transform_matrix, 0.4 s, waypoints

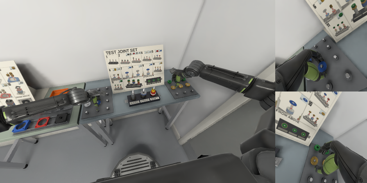R 543 -374 870, 0 -1 -100, 98 -18 0, 46, tips 15 16 124, 23 77 125, 6 78 125, -10 40 66, -21 39 60. L 498 190 821, 0 -1 -100, -100 -7 0, 36, tips 15 -25 125, 24 -75 125, 6 -76 125, -10 -41 66, -22 -40 59. Base. Head -10 48. Camera 99 -15 1333, 66 -12 -74, -17 -98 0
right matrix: 0.184 0.983 0.000 0.543 0.983 -0.184 -0.010 -0.374 -0.010 0.002 -1.000 0.870; gripper: 0.046; thumb: 0.015 0.016 0.124; index: 0.023 0.077 0.125; middle: 0.006 0.078 0.125; ring: -0.010 0.040 0.066; little: -0.021 0.039 0.060
left matrix: 0.066 -0.998 0.002 0.498 -0.998 -0.066 -0.012 0.190 0.012 -0.001 -1.000 0.821; gripper: 0.036; thumb: 0.015 -0.025 0.125; index: 0.024 -0.075 0.125; middle: 0.006 -0.076 0.125; ring: -0.010 -0.041 0.066; little: -0.022 -0.040 0.059
base: 0.000 0.000 0.000
head: -0.174 0.839

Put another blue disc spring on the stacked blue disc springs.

right matrix: 0.184 0.983 0.000 0.544 0.983 -0.184 -0.010 -0.373 -0.010 0.001 -1.000 0.870; gripper: 0.047
left matrix: 0.066 -0.998 0.005 0.499 -0.998 -0.066 -0.011 0.190 0.012 -0.005 -1.000 0.872; gripper: 0.020; thumb: 0.016 -0.029 0.124; index: 0.024 -0.073 0.125; middle: 0.006 -0.074 0.125; ring: -0.010 -0.041 0.063; little: -0.021 -0.040 0.057
